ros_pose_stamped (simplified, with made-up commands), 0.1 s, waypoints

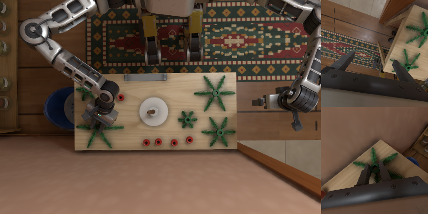R 529 -346 851, 61 -43 -67, -57 -82 0, 26. L 476 318 923, 0 0 -100, 0 -100 0, 110. Camera 478 -62 1836, -1 -2 -100, 7 100 -3
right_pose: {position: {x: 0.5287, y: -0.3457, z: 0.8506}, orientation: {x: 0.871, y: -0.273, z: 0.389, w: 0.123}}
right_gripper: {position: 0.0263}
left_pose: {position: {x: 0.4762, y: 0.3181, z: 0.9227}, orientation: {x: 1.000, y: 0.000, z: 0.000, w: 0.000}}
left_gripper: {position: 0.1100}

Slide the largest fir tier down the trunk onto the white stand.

right_pose: {position: {x: 0.5287, y: -0.3457, z: 0.8566}, orientation: {x: 0.873, y: -0.269, z: 0.388, w: 0.122}}
right_gripper: {position: 0.0000}
left_pose: {position: {x: 0.4764, y: 0.3175, z: 0.9231}, orientation: {x: 1.000, y: 0.000, z: 0.000, w: 0.000}}
